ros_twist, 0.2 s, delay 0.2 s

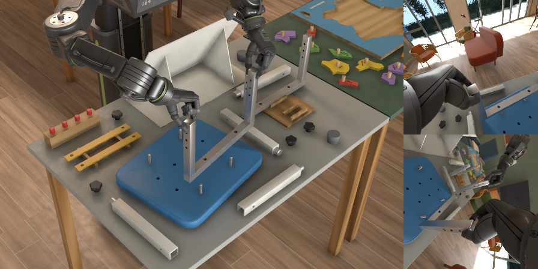R 626 -335 310, 43 7 -90, -14 99 1, 8, tips 13 24 104, 13 52 105, 6 38 52, -8 35 47, -18 35 43. L 587 -67 313, 6 -41 -91, -99 -14 0, 9, tips 13 -23 104, 13 -51 106, 6 -38 52, -8 -36 47, -19 -35 42. Base. Camera 1412 -1036 1203, -55 52 -66, 68 73 1

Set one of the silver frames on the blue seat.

right_twist: {linear: {x: 0.006, y: -0.027, z: -0.081}, angular: {x: 0.00, y: 0.00, z: 0.00}}
right_gripper: {position: 0.000}
right_thumb: {thumb_x: 0.000, thumb_y: 0.000, thumb_z: 0.000}
right_index: {index_x: 0.000, index_y: 0.000, index_z: 0.000}
right_middle: {middle_x: 0.000, middle_y: 0.000, middle_z: 0.000}
right_ring: {ring_x: 0.000, ring_y: 0.000, ring_z: 0.000}
right_little: {little_x: 0.000, little_y: 0.000, little_z: 0.000}
left_twist: {linear: {x: 0.004, y: -0.030, z: -0.082}, angular: {x: 0.00, y: 0.00, z: 0.00}}
left_gripper: {position: 0.000}
left_thumb: {thumb_x: 0.000, thumb_y: 0.000, thumb_z: 0.000}
left_index: {index_x: 0.000, index_y: 0.000, index_z: 0.000}
left_middle: {middle_x: 0.000, middle_y: 0.000, middle_z: 0.000}
left_ring: {ring_x: 0.000, ring_y: 0.000, ring_z: 0.000}
left_little: {little_x: 0.000, little_y: 0.000, little_z: 0.000}
cmd_vel: {linear: {x: 0.000, y: 0.000}, angular: {z: 0.00}}
